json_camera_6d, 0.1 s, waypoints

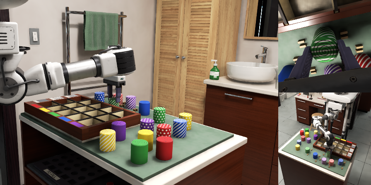R -121 31 1363, -3 98 22, -71 -17 69, 47. Base. Camera 405, 3 -98 -22
{"arm": {"position": [-0.121, 0.031, 1.363], "rotation": [-0.709, 0.133, -0.693, -0.705, -0.174, 0.688], "gripper": 0.047}, "base": [0.000, 0.000, 0.000]}

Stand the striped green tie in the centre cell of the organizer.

{"arm": {"position": [-0.125, -0.023, 1.344], "rotation": [-0.708, 0.135, -0.693, -0.705, -0.174, 0.687], "gripper": 0.044}, "base": [0.000, 0.000, 0.000]}
